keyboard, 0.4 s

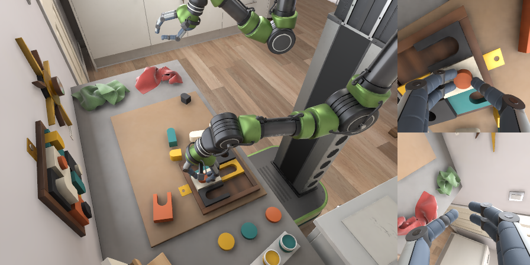R -144 459 897, -87 50 1, -50 -87 1, 17, tips 0 -17 145, 12 16 146, -12 17 147. L 3 705 424, 4 100 -1, -100 4 9, 22, tips 0 20 144, 12 -19 146, -12 -19 146. Base. Camera 1542, -1 76 65, 100 1 0

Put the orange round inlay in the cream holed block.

R> x1 L> r1 x2 thumb 0 9 3 index 0 -8 2 middle 0 -7 2
